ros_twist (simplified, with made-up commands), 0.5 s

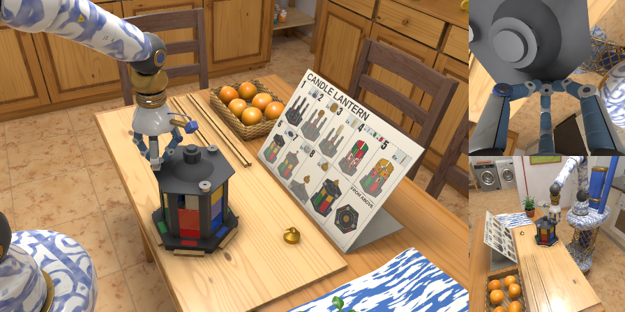R 441 19 204, 0 0 -100, -96 28 0, 18, tips 0 -18 144, 14 10 143, -15 6 144. Base. Camera -13 -537 763, 63 48 -61, 62 -78 3

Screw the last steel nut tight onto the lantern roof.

twist: {linear: {x: -0.002, y: 0.001, z: -0.006}, angular: {x: 0.01, y: 0.00, z: 0.00}}
gripper: {position: 0.003}
thumb: {thumb_x: 0.000, thumb_y: 0.000, thumb_z: 0.000}
index: {index_x: 0.000, index_y: 0.000, index_z: 0.000}
middle: {middle_x: 0.000, middle_y: 0.000, middle_z: 0.000}
cmd_vel: {linear: {x: 0.000, y: 0.000}, angular: {z: 0.000}}
